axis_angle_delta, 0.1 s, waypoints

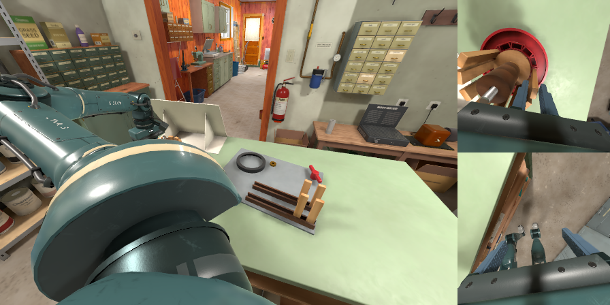R 379 -171 1079, 0 0 -100, 0 -100 0, 110. L 52 704 997, 0 0 -100, -88 -48 0, 22. Base. Head 63 35. Camera 70 78 1389, 37 72 -58, 89 -46 0

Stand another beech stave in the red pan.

right position: 0.0 -0.1 -0.1
left position: 0.0 0.0 0.0; rotation: -0.98 0.12 -0.14 0.2
base: 0.0 0.0 0.0
head: -0.6 -0.1
